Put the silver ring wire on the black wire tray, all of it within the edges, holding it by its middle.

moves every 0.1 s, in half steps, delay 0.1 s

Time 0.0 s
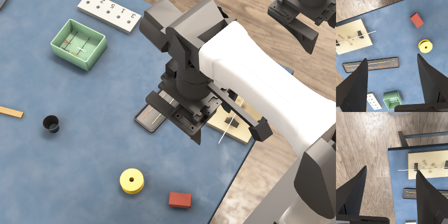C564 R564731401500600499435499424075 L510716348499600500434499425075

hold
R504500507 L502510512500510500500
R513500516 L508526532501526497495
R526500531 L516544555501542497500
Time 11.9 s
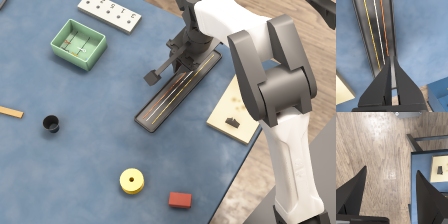C564 R577732415502600499435500424075 L493762401487598516424480562005

L542414422
L549422407497500499537
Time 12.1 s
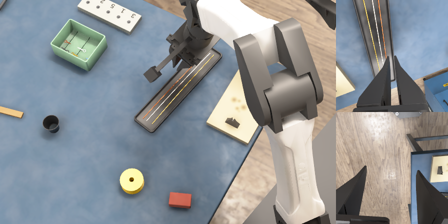C564 R577732415502600499435500424075 L494756400486597519425478562018

L555436404
L552454415497500499523
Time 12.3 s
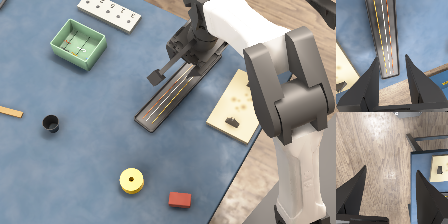C564 R577732415502600499435500424075 L496752396486597519425478562041

L542472436
L531486456
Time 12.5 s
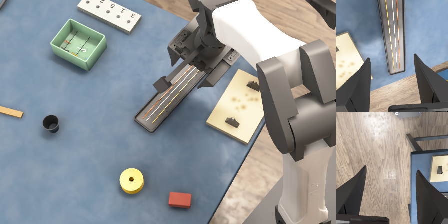C564 R577732415502600499435500424075 L500746389486597519425477562075

L520492473
hold
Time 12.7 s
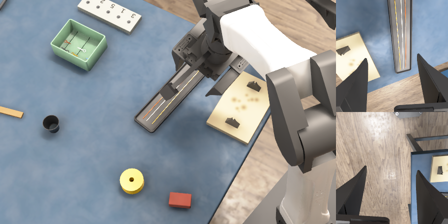C564 R577732415502600499435500424075 L502745385487597518425478562075

hold
hold
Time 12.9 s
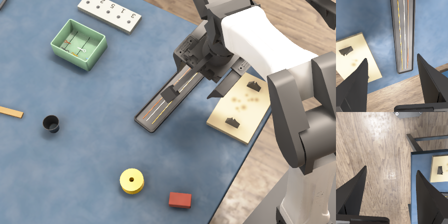C564 R577732415502600499435500424075 L502745384487598518425479562075

hold
hold
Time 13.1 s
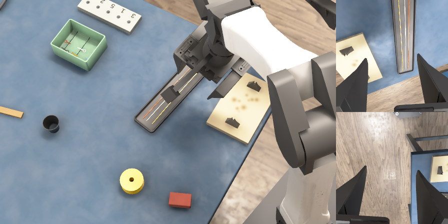C564 R577732415502600499435500424075 L503745384487598518425479562075

hold
hold
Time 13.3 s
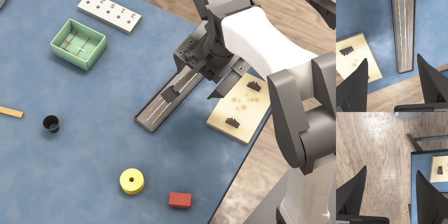C564 R577732415502600499435500424075 L503745384487598518425479562075

hold
hold
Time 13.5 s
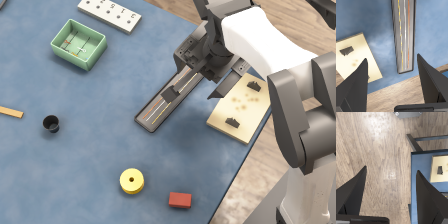C564 R577732415502600499435500424075 L503745384487598518425479562075

hold
hold
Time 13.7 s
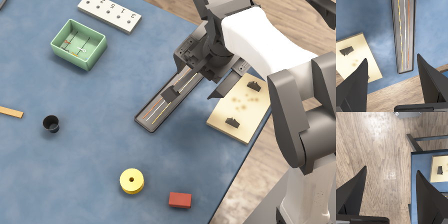C564 R577732415502600499435500424075 L503745384487598518425479562075

done
